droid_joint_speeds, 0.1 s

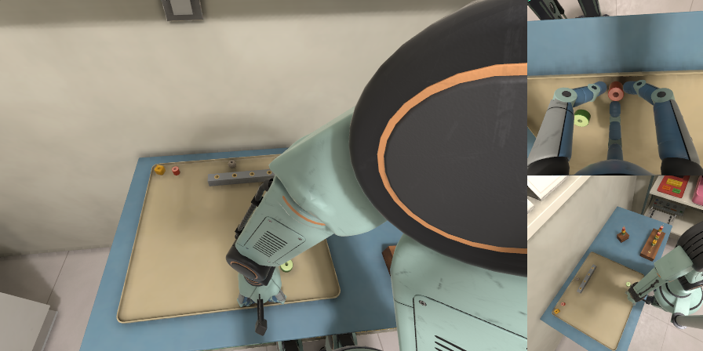R joints -41 15 142 -17 20 1, 184 191 831, -5 -4 -100, 55 83 -6, 29, tips 0 -23 147, 19 11 147, -20 11 147. Torso joints 228. Base. Camera 50 202 1469, 61 -7 -79, -11 -99 0

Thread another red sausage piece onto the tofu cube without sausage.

[0.00, 0.03, 0.01, -0.03, -0.03, 0.03, 0.87, 0.000, 0.019, 0.006, 0.000, 0.000, 0.000, 0.000, 0.000, 0.000, 0.000, 0.000, 0.000, 0.00]
